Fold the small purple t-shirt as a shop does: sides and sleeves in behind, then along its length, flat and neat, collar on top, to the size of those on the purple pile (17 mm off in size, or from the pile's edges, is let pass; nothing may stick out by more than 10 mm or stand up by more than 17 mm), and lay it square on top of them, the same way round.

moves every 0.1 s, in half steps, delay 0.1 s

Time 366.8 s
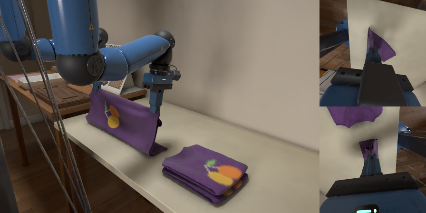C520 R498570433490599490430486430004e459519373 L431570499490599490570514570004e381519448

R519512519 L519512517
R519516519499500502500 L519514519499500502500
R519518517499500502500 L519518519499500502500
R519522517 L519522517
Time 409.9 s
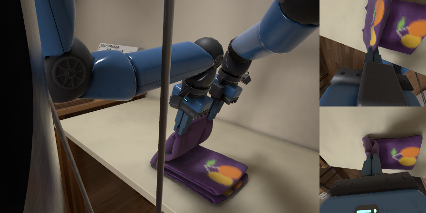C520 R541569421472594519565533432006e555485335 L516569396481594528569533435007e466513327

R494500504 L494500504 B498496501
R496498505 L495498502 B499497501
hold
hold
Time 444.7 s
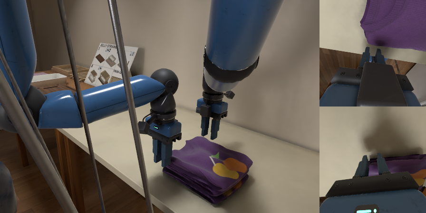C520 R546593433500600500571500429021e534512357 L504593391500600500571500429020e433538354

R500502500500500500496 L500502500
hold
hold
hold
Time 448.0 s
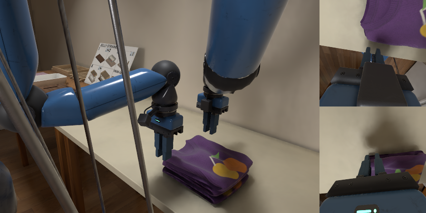C520 R546586432500600500571500429016e533515354 L505587391500600500571500429016e434538354

R500500500
hold
hold
hold
hold
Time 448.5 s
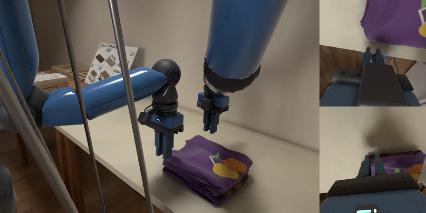C520 R546586431500600500571500429016e533516353 L505586390500600500571500429016e434538354

hold
R497500501
hold
R500498500
hold
R505494493500500500540 L508492496500500500540
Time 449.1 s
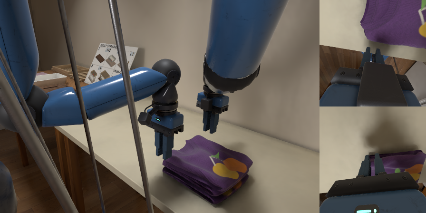C520 R545586432500600500571500429016e533516353 L505586390500600500571500429016e434538354

R510482482500500500540 L518482490500500500540
R516478474500500500540 L526478486500500500540
R517482470500500500540 L529480483500500500540
R517484470500500500540 L532482481500500500540
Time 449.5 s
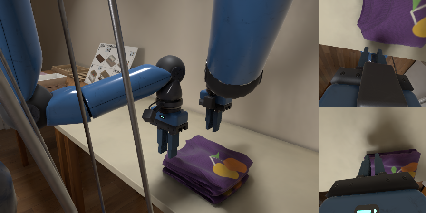C520 R548583428500600500571500429021e534519350 L508583389500600500571500429033e437538356

R519486471500500500540 L532486481500500500540
R519490469498500499540 L531488483500500500532
R519492469498500499530 L531492483
R515496476 L526494486
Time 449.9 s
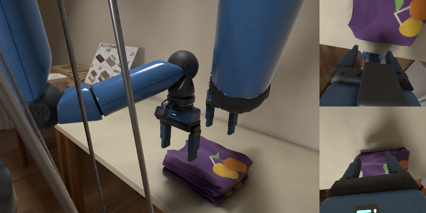C520 R551580422500600500571500429071e534523343 L514581385500600500571500429083e442538357

L513498492
R501498498
hold
hold
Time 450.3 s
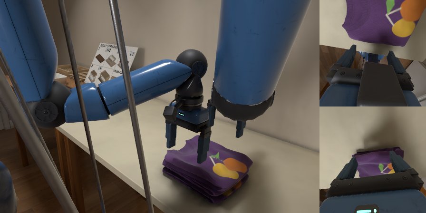C520 R554580418500600500571500429094e535524341 L519580383500600500571500429094e445537358

R500500500
L500498500
R500490500e501490498 L500490500e500490500
R500472500e501474498 L500474500e500474500
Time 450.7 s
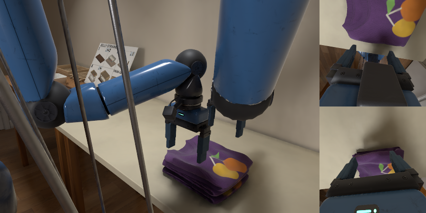C520 R554580418500600500571500429094e535524341 L519580383500600500571500429094e445537358

R500458500e501462498 L500458500e500462500
R498452499e500460500 L498450499e500458500
R498450499e500460500 L498450499e502460501
R500458500e500462500 L500458500e500460500
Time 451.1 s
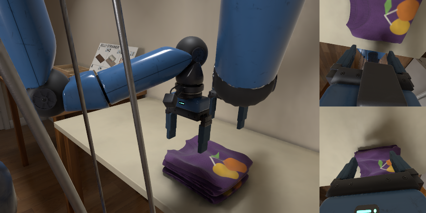C520 R554571418500600500571500429094e535517341 L519571383500600500571500429094e445530358

R500470500e501462498 L500472500e498460499
Re501474498 L500488500e496474499
hold
hold
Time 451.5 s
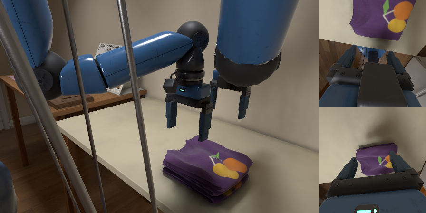C520 R554564418500600500571500429094e535509341 L519565383500600500571500429094e445522358

hold
hold
R487514506500500500492 L483502511
R475530512 L465506522
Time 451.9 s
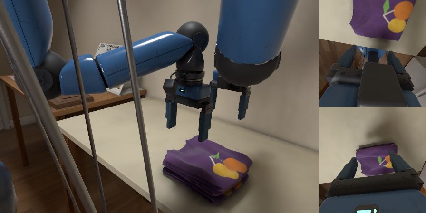C520 R554565418500600500571500429094e535510341 L519565383500600500571500429094e445522358

R469536515 L459508526
R471536515 L462508525
R475536512502500501500 L467506522
R477534511502500501492 L468506519502500501500
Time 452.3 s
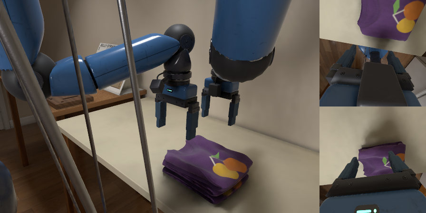C520 R548572421500600499571500429086e533508343 L511566388500600500571500429094e439523357

R476534513 L471504517
R478536514502500501492 L473504518
R480536510 L478504515
R483532507500500500492 L482504510
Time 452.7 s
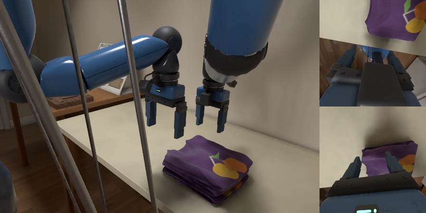C520 R543579424500600500571500429071e531506346 L505567392500600500571500429094e435523355

R490530503 L489502507
R497526497500500500492 L497500501
R499514497
R500502500503500499492
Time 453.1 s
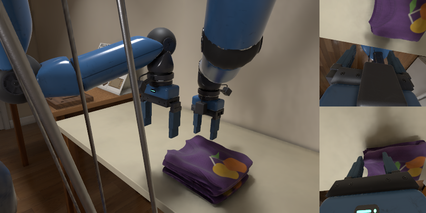C520 R540587425500600500571500429055e531504349 L501568394500600500571500429094e434523354

hold
R499500497500500500492
hold
R500500500500500500492
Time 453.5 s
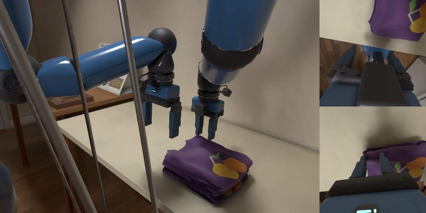C520 R540588425500600501571501429038e530505349 L502568394500600500571500429094e434523354

hold
R500500500500500500492
R500502500
R498506499
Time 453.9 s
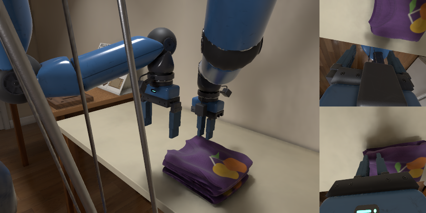C520 R540588425500600501571500429022e530505349 L502568394500600500571500429094e434523354

R499510497
R497512497
R497510497500500500497
R495508496
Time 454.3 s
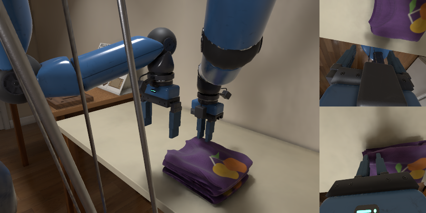C520 R540591424500600501571500429022e530504349 L502568394500600500571500429094e434523354

R495506496
R496506494
R496504494
R495502496
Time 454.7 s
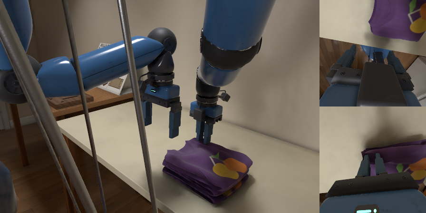C520 R539592423500600501571500429019e530505349 L502568394500600500571500429094e434523354

R495502496500500500504
R496502494
hold
hold
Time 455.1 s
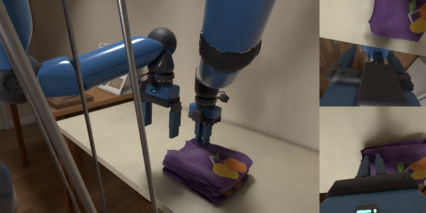C520 R538593422500600501571500429019e529506348 L502568394500600500571500429094e434523354

R500500500500500500497
hold
hold
hold
hold
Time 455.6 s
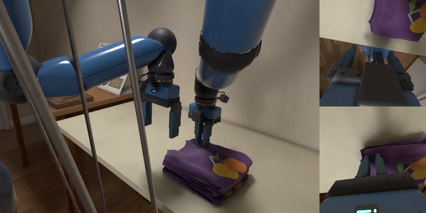C520 R538593422500600501571500429020e529506348 L502568394500600500571500429094e434523354

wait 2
R500496500
R500490500
R498484499
R500478500
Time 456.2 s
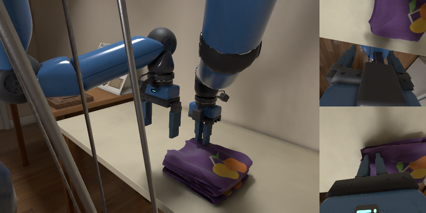C520 R538591422500600501571500429020e529506347 L502568394500600500571500429094e434523354

R502468501
R502464501
R502476501
hold
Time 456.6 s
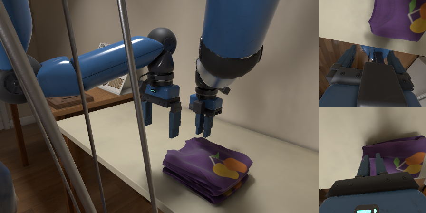C520 R538585423500600501571501429020e529508345 L502568394500600500571500429094e434523354

hold
hold
R513474500500500500540 L511496493
R528452499500500500540 L522490486
R533448497500500500540 L527490482
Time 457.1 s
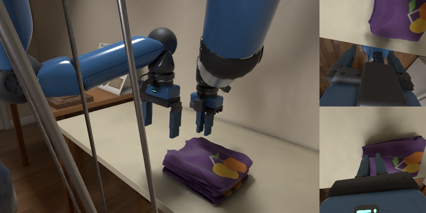C520 R539582423500600501571500429020e530508344 L503568393500600500571500429094e434523354

R532456494498500499540 L526492481
R527462495498500499540 L527492482
R525466496500500500537 L527492484
R523470493 L527494484
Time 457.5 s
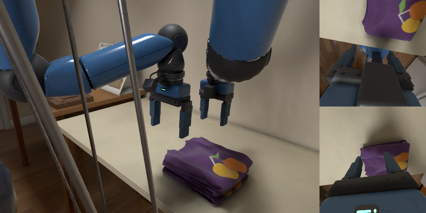C520 R546572422500600501571500429071e532508343 L509566390500600501571501429094e438523356

R522472493 L529494483
R522476493 L529494483
R518482491 L527496484
R510490495 L516498491
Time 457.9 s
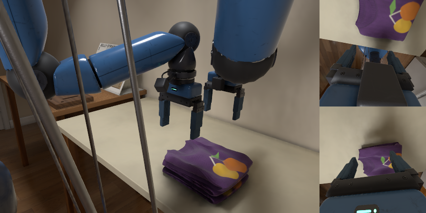C520 R551566421500600501571500429094e534509342 L515565386500600501571501429094e442523357

hold
hold
hold
hold
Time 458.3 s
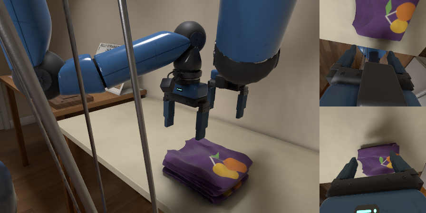C520 R553564420500600501571500429094e534509342 L517564385500600500571500429094e444522358

hold
hold
hold
hold
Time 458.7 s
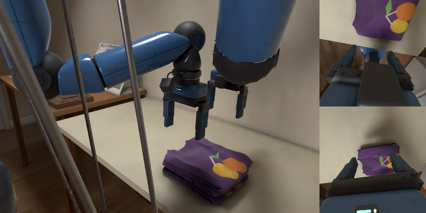C520 R552564420500600501571500429094e534509342 L517564385500600500571500429094e444522358

hold
hold
hold
hold
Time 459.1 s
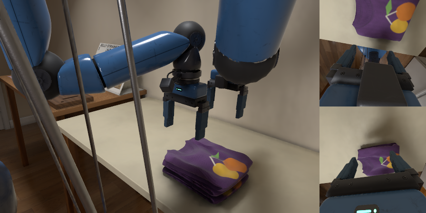C520 R552564420500600501571500429094e534509342 L517564385500600500571500429094e444522358

hold
hold
hold
hold
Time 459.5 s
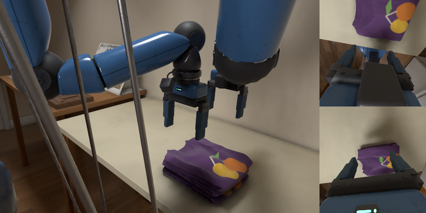C520 R552564420500600501571500429094e534509342 L517564385500600500571500429094e444522358

done
